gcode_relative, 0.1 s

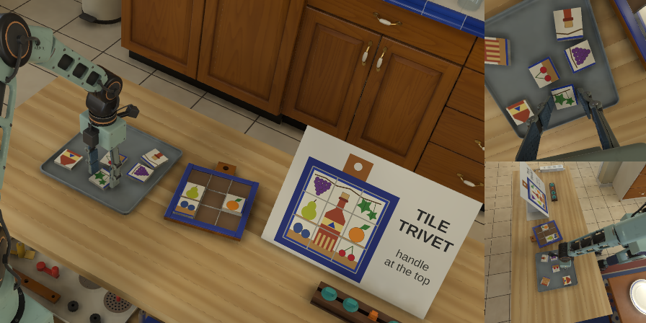R 532 165 33, 0 -1 -100, -4 -100 1, 57. Base. Camera -316 -600 1223, 65 30 -70, 54 -83 14

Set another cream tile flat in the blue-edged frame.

G91 G1 X-0.1 Y-0.3 Z-0.3
